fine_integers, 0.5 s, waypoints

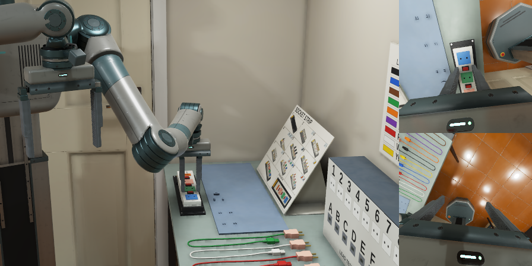R 626 -15 434, 0 0 -100, 0 -100 0, 128. L 170 531 64, 0 0 -100, -40 -92 0, 40. Base. Camera 1716 -318 803, -83 47 -30, 49 87 1
62572,-1454,43420,31403,-6,-35,12800,17036,53100,6386,-30753,6344,67,3981,0,0,0

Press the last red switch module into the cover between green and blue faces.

62579,-1427,43399,31401,-5,-34,12800,19841,51596,17660,-30763,6326,45,3981,5,-1,-2
